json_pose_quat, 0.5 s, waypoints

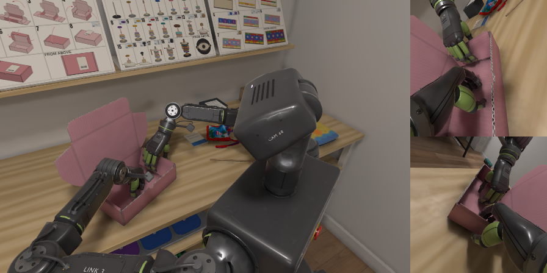R 526 -137 784, 2 1 -100, -4 100 1, 38, tips 15 28 125, 21 81 125, 4 81 125, -13 79 122, -27 73 109. L 495 5 768, 1 0 -100, -49 87 -1, 32, tips 15 -23 124, 21 -70 125, 4 -71 125, -13 -71 121, -27 -73 109. Base. Camera -78 387 1466, 49 -66 -57, -80 -61 2
{"right": {"position": [0.526, -0.137, 0.784], "rotation": [0.008, -0.018, 1.000, 0.006], "gripper": 0.038, "thumb": [0.015, 0.028, 0.125], "index": [0.021, 0.081, 0.125], "middle": [0.004, 0.081, 0.125], "ring": [-0.013, 0.079, 0.122], "little": [-0.027, 0.073, 0.109]}, "left": {"position": [0.495, 0.005, 0.768], "rotation": [0.002, -0.251, 0.968, -0.003], "gripper": 0.032, "thumb": [0.015, -0.023, 0.124], "index": [0.021, -0.070, 0.125], "middle": [0.004, -0.071, 0.125], "ring": [-0.013, -0.071, 0.121], "little": [-0.027, -0.073, 0.109]}, "base": [0.000, 0.000, 0.000]}

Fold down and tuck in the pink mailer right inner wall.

{"right": {"position": [0.526, -0.139, 0.779], "rotation": [0.004, -0.015, 1.000, 0.004], "gripper": 0.030, "thumb": [0.015, 0.035, 0.125], "index": [0.021, 0.080, 0.125], "middle": [0.004, 0.080, 0.125], "ring": [-0.013, 0.078, 0.122], "little": [-0.028, 0.072, 0.109]}, "left": {"position": [0.495, 0.006, 0.757], "rotation": [0.001, -0.251, 0.968, -0.003], "gripper": 0.028, "thumb": [0.016, -0.028, 0.124]}}
